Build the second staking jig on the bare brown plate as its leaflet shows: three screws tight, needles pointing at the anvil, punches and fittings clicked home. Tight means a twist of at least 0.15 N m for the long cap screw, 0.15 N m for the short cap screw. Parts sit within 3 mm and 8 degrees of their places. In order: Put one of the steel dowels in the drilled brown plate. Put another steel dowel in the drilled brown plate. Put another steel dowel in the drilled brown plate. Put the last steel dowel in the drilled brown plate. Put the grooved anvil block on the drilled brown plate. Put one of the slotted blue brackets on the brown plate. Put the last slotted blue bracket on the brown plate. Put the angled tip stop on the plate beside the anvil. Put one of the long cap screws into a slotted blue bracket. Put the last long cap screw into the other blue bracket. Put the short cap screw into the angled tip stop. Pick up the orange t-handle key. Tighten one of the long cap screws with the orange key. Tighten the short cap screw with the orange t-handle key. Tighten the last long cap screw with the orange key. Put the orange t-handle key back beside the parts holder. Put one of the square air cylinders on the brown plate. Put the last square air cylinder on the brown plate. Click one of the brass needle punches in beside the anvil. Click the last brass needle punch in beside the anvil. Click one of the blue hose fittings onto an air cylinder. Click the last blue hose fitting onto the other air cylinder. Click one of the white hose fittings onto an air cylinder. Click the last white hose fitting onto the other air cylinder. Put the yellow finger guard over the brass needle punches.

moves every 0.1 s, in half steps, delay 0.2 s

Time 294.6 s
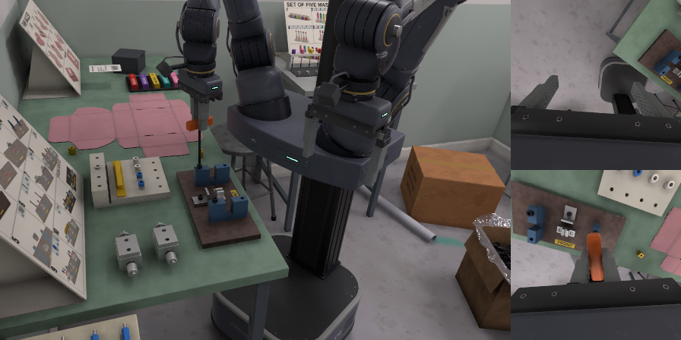C532 R475615478500600500426500567017e478509541 L541591400500600500425500566110e591510457

R500498503500384500500
R500498503500386500500
R501498502500386500500
R501500502500388500500
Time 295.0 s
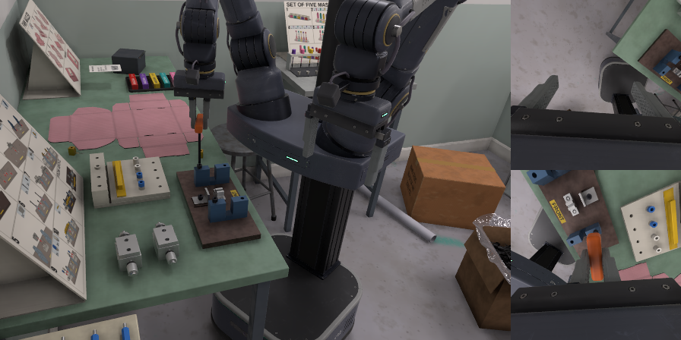C532 R475615479500600500401500486017e474510542 L541591400500600500425500566110e591510457

R501500502500386500500
R501500502500384500500
R500498503498384501500
R500498503498384501500
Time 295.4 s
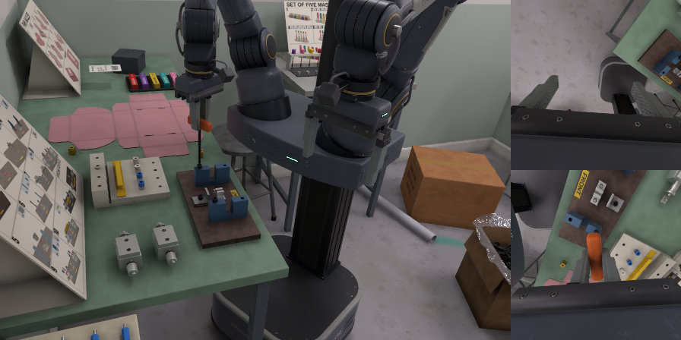C532 R475615479500600501447500416017e469512543 L541591400500600500425500566110e591510457

R501498502500386500500
R501500502500384500500
R501500502500384500500
R500500503500396500500
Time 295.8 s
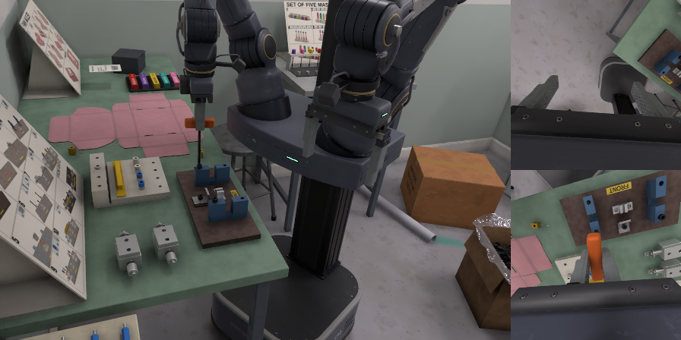C532 R475614479500600500530500405017e465514544 L541591400500600500425500566110e591510457

R500500503500436500500
R501502502500476500500
R501506502
R501508502
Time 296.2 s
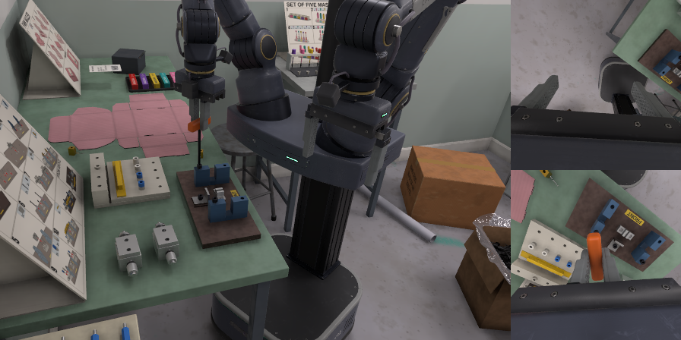C532 R475615479500600500586500448017e461516545 L541591400500600500425500566110e591510457

R500506503500500500500
R500506503
hold
hold
